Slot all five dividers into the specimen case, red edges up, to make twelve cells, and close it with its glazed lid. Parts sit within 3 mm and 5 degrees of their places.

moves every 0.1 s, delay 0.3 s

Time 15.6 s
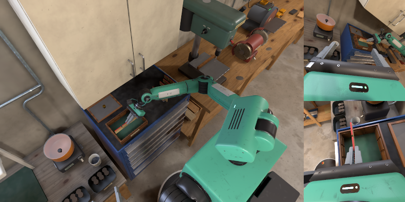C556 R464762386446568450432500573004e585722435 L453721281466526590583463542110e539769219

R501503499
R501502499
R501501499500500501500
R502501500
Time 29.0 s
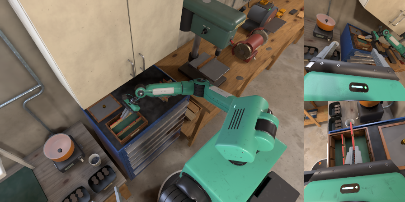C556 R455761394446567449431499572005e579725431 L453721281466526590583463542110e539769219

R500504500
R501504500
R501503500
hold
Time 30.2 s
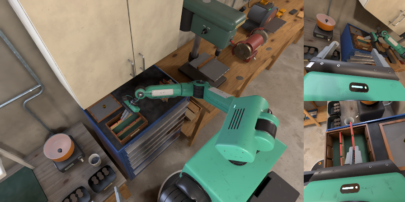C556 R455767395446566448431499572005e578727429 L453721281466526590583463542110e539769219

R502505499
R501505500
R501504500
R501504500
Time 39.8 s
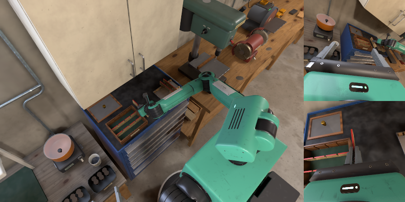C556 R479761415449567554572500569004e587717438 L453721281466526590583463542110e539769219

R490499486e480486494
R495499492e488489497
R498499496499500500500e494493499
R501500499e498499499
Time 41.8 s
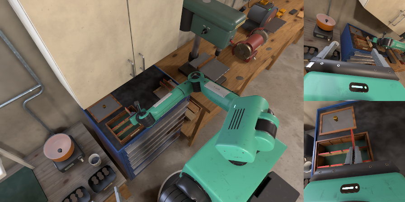C556 R469762403449567553572501569004e570711431 L453721281466526590583463542110e539769219

hold
R502501500500500501500
R502502500501500502500
R502503500
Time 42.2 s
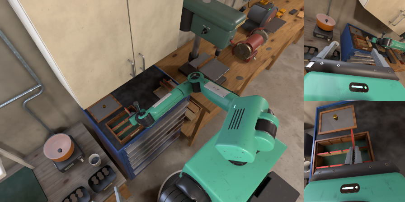C556 R468764403449568553572500570004e569712431 L453721281466526590583463542110e539769219

R502503500501500501500e497495500
R502503500e495491500
R501503500e495491500
R501504500e496495499
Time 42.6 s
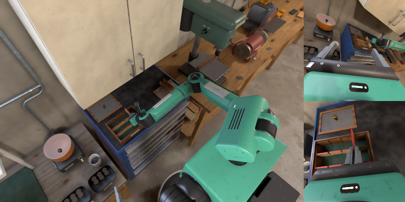C556 R468765403448567553572501570004e569712431 L453721281466526590583463542110e539769219

R501505500e498500499
R501505500e498502498
R502505500
R502504500
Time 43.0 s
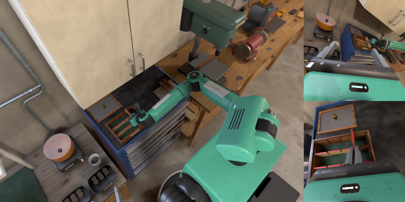C556 R468767403448566553572501570004e568710431 L453721281466526590583463542110e539769219

R501505500
R501505500
R501504500
R502504500
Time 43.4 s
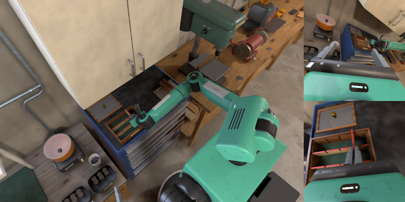C556 R468769403448566553572501570004e568710431 L453721281466526590583463542110e539769219

R502505500
R502505500
R502504500
R502504500
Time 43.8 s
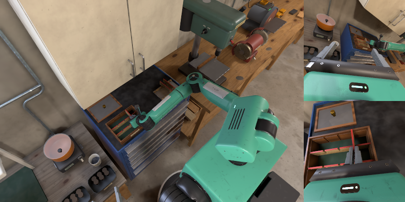C556 R468772403448566553572501570004e568712430 L453721281466526590583463542110e539769219

R502503500e496496499
R501502501e496493500
R501500501e497495500
hold
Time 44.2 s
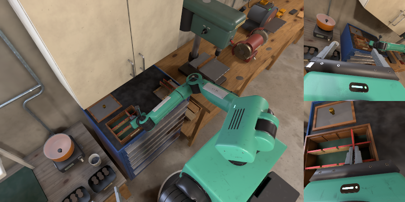C556 R468774403448566553572501569004e568713430 L453721281466526590583463542110e539769219

hold
hold
R502499500500500500520
hold
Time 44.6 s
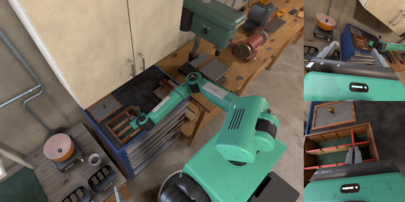C556 R468775403448566553572501570004e567711430 L453721281466526590583463542110e539769219

hold
hold
R501495500
R501489500
R503480502
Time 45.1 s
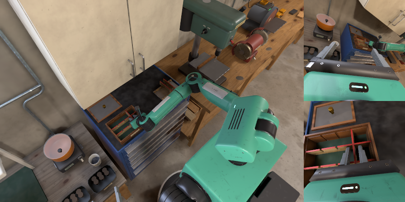C556 R468775403448566554572501569024e567711430 L453721281466526590583463542110e539769219

R507472505501500501500
R516473514
R527484526501500501500e530487521
R535493535502501502500e538489523
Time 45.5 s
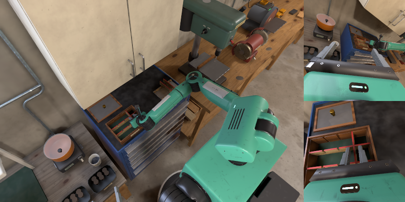C556 R468771403448566554572500570024e568709431 L453721281467526590583463542110e539769219

R538496538
R537497537501500501500
R537497537501500501500e546492517
R537498537e547490515
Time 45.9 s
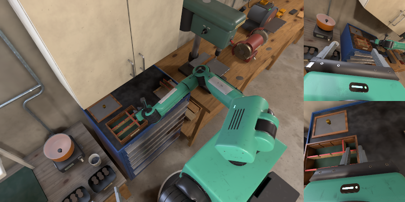C556 R480763415446564555572500569024e584703441 L453721281467526590583463542110e539769219

R537499537e547491512
R538501537e547492509
R538501537e548490507
R538502536e546491504
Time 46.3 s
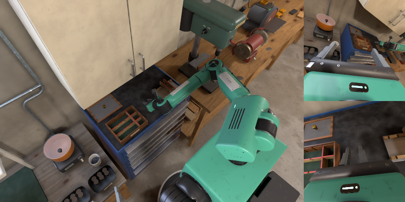C556 R495762431446563556572501569024e604699448 L453721281466526590583463542110e539769219

R538502536499501499500e544493501
R537502536e543493499
R536501535499500499500e542489498
R533501532499500499500
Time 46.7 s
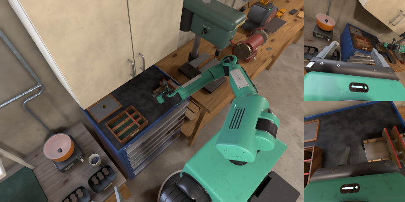C556 R509763446446563556572500569024e620696450 L453720281467526590583463542110e539769219

R528500527499500499500
R521499520499500499500
R514499513
R507500506
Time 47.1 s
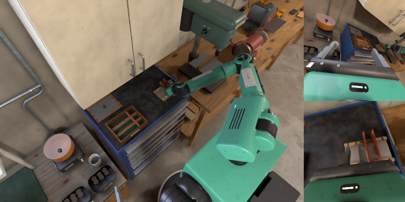C556 R525764462447565555572500569024e641692448 L453720281466526590583463542110e539769219

R502502501
R500502499
hold
hold
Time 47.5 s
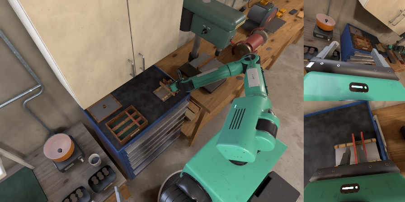C556 R530765467448566554572500569024e645692448 L453720281466526590583463542110e539769219

R501499499
hold
hold
hold
R499499498
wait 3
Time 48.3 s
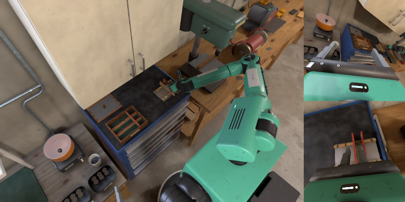C556 R530766467448566555572500569024e644692448 L453720281466526590583463542110e539769219

R500505500e495499501
R498512501
R497517502500499500500
R497519503
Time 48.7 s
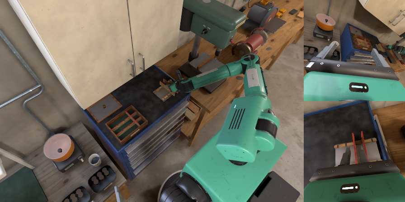C556 R530766467448566555572500569024e644692448 L453720281466526590583463542110e539769219

R497515503
R498511502
R499505501
hold
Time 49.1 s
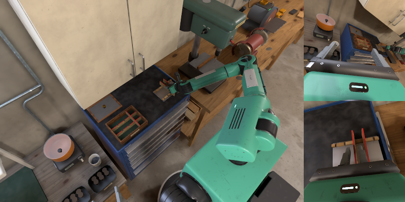C556 R529772468447566554572500570024e641695448 L453721281466526590583463542110e539769219

hold
hold
R501499499500500500476
hold
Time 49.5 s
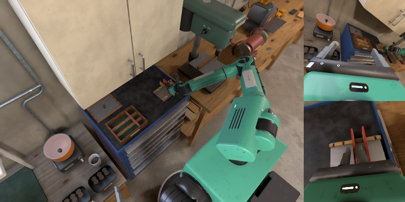C556 R528776469447566554572500570024e640697448 L453720281466526590583463542110e539769219

hold
hold
hold
hold
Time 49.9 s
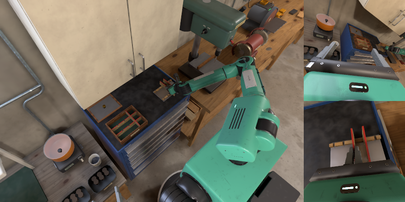C556 R528776469447566554572500570004e640697448 L453720281466526590583463542110e539769219

R500495499
R500489499
R501479499
R501470499
R494469493e498485502
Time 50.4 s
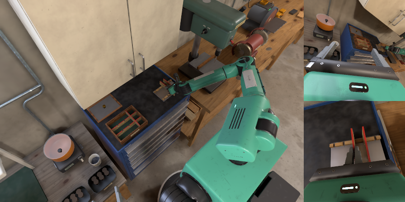C556 R528774469447566554572500570004e640696448 L453720281466526590583463542110e539769219

R483476481e484489504
R474485471e471497505
R467493464500500499500e462504505
R464498461e457507504
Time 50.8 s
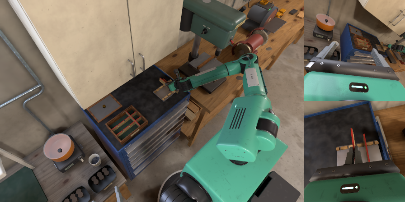C556 R526763467447566554572500570004e642691448 L454720281466526590583463542110e539769219

R464499460e454506502
R465499460e452508499
R465499460499500500500e454509497
R464499460e452510494
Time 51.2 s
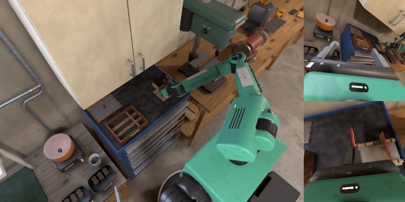C556 R510761450448566554572500570004e622692450 L453720281466526590583463542110e539769219

R464499461e450508491
R465499461e451506489
R465499460e452508486
R465499461e452508483
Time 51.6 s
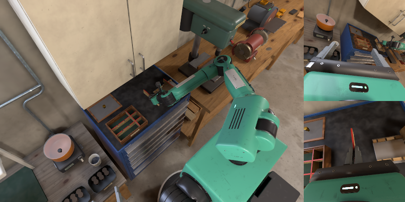C556 R497761435448567553572500570004e607695449 L453720281466526590583463542110e539769219

R465500461e454508481
R465499461e454506478
R465499461
R465499461
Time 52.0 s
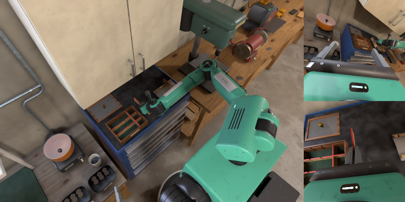C556 R481761419448567553572500570004e586698443 L453721281466526590583463542110e539769219

R466500461
R468500463
R471499466499499500500e466503471
R476499472e472500475
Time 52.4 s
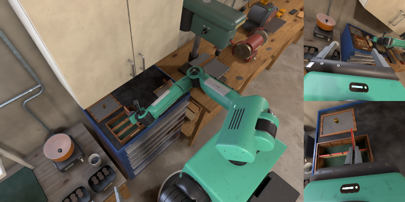C556 R464761400448567553572500569004e563703429 L453721281466526590583463542110e539769219

R481499478
R487499484
R492499489
R497500494
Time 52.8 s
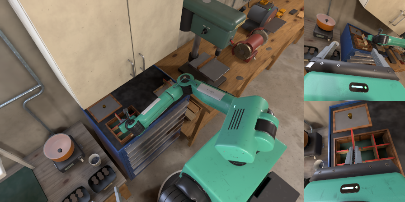C556 R454761388448568553572500570004e553703421 L453721281466526590583463542110e539769219

R500500498
R501500500
hold
hold
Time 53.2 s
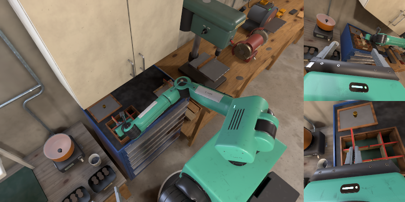C556 R450762384448568552571501570004e548704416 L453721281466526590583463542110e539769219

hold
hold
hold
R503499500
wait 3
R501500501500501500500
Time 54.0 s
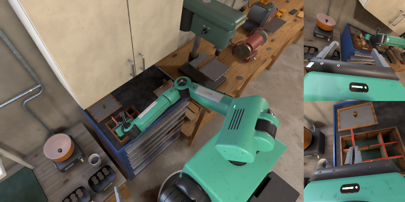C556 R450762384448568552571501570004e548705416 L453721281466526590583463542110e539769219

R501501501
R502503501
R502503500
R501503500
R501501500
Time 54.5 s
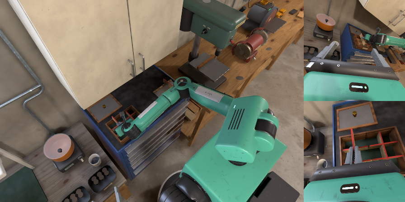C556 R450763384449568553572501569004e548705416 L453721281466526590583463542110e539769219

R501501500
R501501500501500501500e497495498
R502502500502500502500e496492498
R502502500e495490498
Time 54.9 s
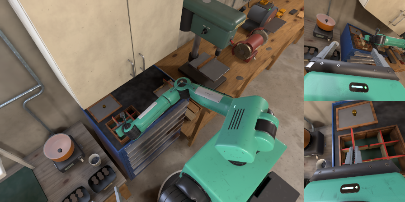C556 R450764385449568553572501569004e548706415 L453721281466526590583463542110e539769219

R502504500e496494498
R501504500e498500498
R502504500
R502504501
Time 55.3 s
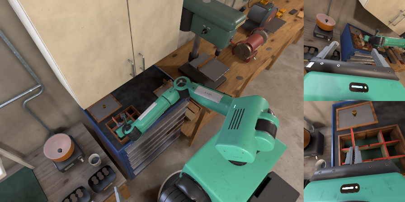C556 R450766384447566554572501569004e547702415 L453721281466526590583463542110e539769219

R502504501
R502505500
R502505500
R501505500
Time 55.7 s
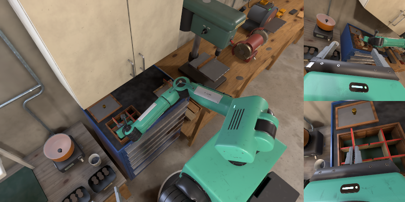C556 R450768384447566554572501569004e547703414 L453721281466526590583463542110e539769219

R501504500
R502504500
R502504500
R501505500
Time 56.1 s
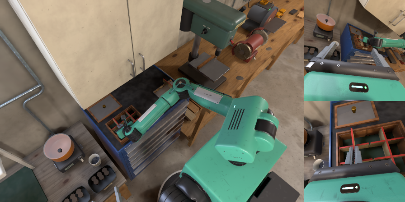C556 R450770385448566554572501569004e547705414 L453721281466526590583463542110e539769219

R501505500
R502504500
R502503500
R501503500
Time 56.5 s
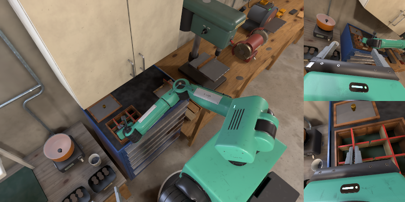C556 R450772385448566554572501569004e547706413 L453721281466526590583463542110e539769219

R501502500
hold
hold
R502500500500500500520
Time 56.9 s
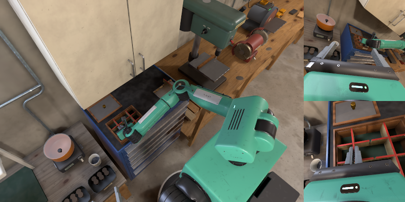C556 R450774384448566554572501569004e547708413 L453721281466526590583463542110e539769219

hold
hold
hold
R501494499
